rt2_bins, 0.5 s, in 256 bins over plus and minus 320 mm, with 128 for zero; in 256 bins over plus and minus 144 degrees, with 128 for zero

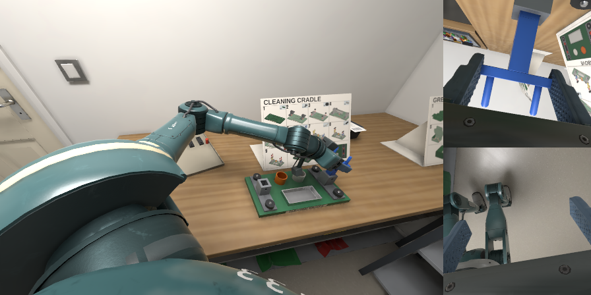R 329 -319 321, 0 0 -100, 0 -100 0, 110. L 616 95 134, 74 -45 -50, 52 86 0, 71. Base. Head 49 37. Camera 86 66 467, 52 61 -60, 76 -65 0

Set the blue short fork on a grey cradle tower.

0 128 128 128 128 128 128 0 128 128 123 128 128 128 113 128 128 128 128 128
